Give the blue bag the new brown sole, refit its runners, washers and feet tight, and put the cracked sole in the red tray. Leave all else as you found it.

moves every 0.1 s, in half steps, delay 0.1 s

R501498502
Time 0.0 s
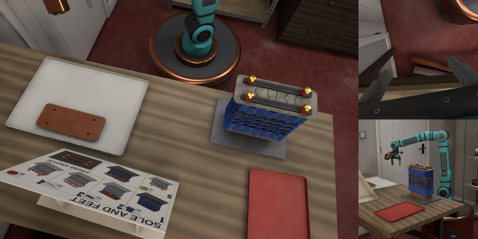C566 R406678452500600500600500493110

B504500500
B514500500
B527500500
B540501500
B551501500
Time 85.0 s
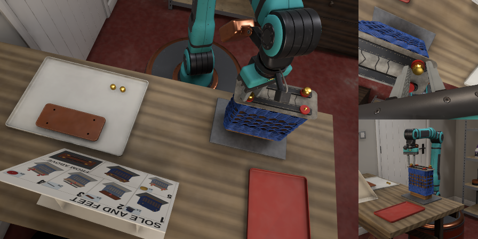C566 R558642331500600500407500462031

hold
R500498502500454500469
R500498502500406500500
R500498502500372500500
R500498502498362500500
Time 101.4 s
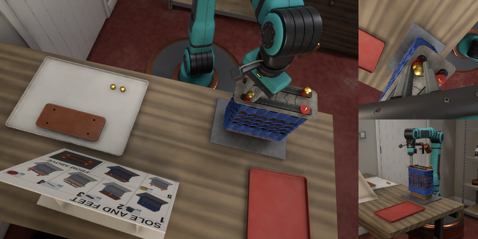C566 R558642331500600500435500576021

R500494502500368500500
R500496502500406502500
hold
R500498502500484502500
hold
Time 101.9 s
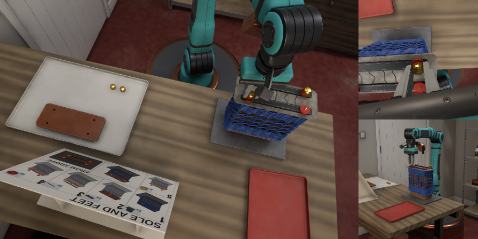C566 R558641331500600500400500505021

hold
hold
R493474504500516500500
R479452509500534500500
R445450523500564500500
R410466537500590500500
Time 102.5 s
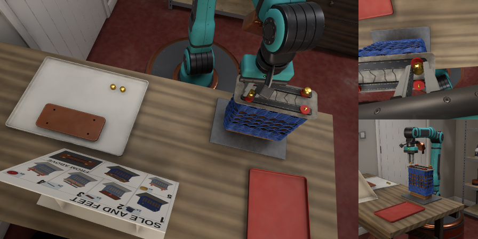C566 R557638331500600500401500511021

R384484549500608500500
R373492553500616500500
R369500554500618500500
R369504554500618502500
R369508554501618502500
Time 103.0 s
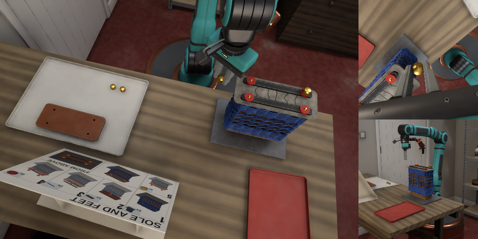C566 R537634339501600500429501570021

R369512554501618502500
R367514553501620502500
R367516553501620502500
R369522554501620502500
R371526554501618502500
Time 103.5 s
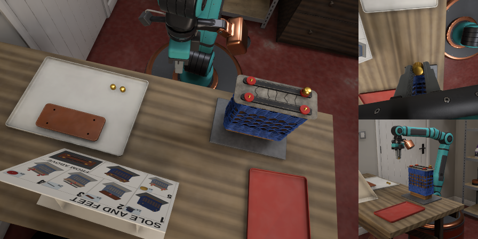C566 R506636350501600500519500598021

R371532554501618504500
R371536552501618504500
R373544553501618504500
R376552551501618502500
R382560551501618502500
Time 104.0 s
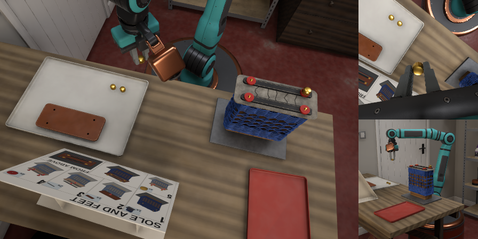C566 R478644361501600500588499548021

R385568547501620502500
R392578545501618504500
R399588542501618502500
R408598539501618502500
R417608535501618502500
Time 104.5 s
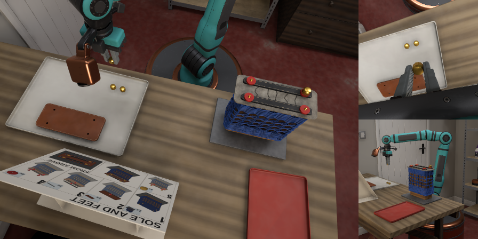C566 R454659370501600500592499462021

R429616529501618502500
R442624525501618502500
R456630518501618502500
R469630515501614502500
R481620510501600502500
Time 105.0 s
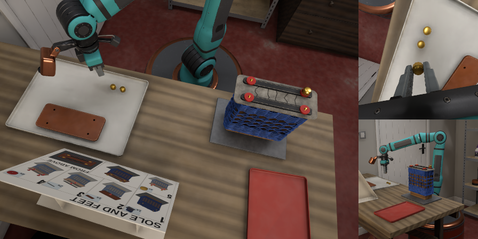C566 R439684376501600500529499404021

R490602506501580502500
R497572503502550500500
R501544502500524500500
R502520500
R502508500
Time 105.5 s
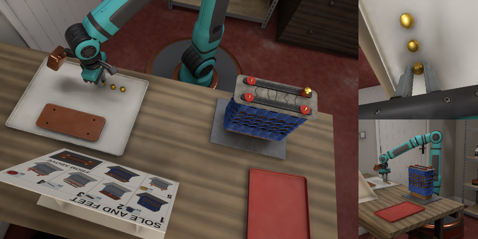C566 R436704377500600500475500403021

hold
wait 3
R504498501
hold
hold
R504498501500500500515
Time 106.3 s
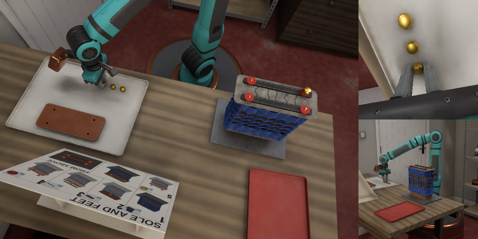C566 R436705376500600500475500403021

hold
hold
hold
R502482500
R504452501500504500500
R510416501500506502500
